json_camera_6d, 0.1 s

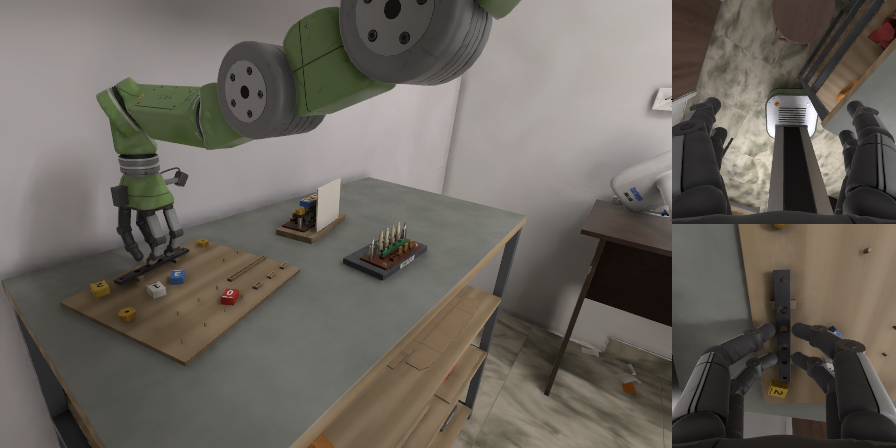R -337 51 658, -5 93 37, 90 21 -38, 17, tips 18 -16 147, 18 16 147, -18 16 147, -18 -16 147. L -263 116 118, -5 93 37, 16 -36 92, 126, tips 18 74 147, 18 -74 147, -18 -74 147, -18 74 147. Base. Camera 357, 6 -93 -37
{"right": {"position": [-0.337, 0.051, 0.658], "rotation": [0.431, -0.315, 0.845, 0.901, 0.206, -0.383], "gripper": 0.017, "thumb": [0.018, -0.016, 0.147], "index": [0.018, 0.016, 0.147], "middle": [-0.018, 0.016, 0.147], "ring": [-0.018, -0.016, 0.147]}, "left": {"position": [-0.263, 0.116, 0.118], "rotation": [-0.986, -0.109, 0.129, 0.160, -0.359, 0.919], "gripper": 0.126, "thumb": [0.018, 0.074, 0.147], "index": [0.018, -0.074, 0.147], "middle": [-0.018, -0.074, 0.147], "ring": [-0.018, 0.074, 0.147]}, "base": [0.000, 0.000, 0.000]}

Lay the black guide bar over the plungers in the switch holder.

{"right": {"position": [-0.339, 0.062, 0.662], "rotation": [0.433, -0.315, 0.845, 0.900, 0.207, -0.384], "gripper": 0.023, "thumb": [0.018, -0.020, 0.147], "index": [0.018, 0.020, 0.147], "middle": [-0.018, 0.021, 0.147], "ring": [-0.018, -0.020, 0.147]}, "left": {"position": [-0.264, 0.117, 0.118], "rotation": [-0.986, -0.110, 0.129, 0.160, -0.360, 0.919], "gripper": 0.126, "thumb": [0.018, 0.074, 0.147], "index": [0.018, -0.074, 0.147], "middle": [-0.018, -0.074, 0.147], "ring": [-0.018, 0.074, 0.147]}, "base": [0.000, 0.000, 0.000]}
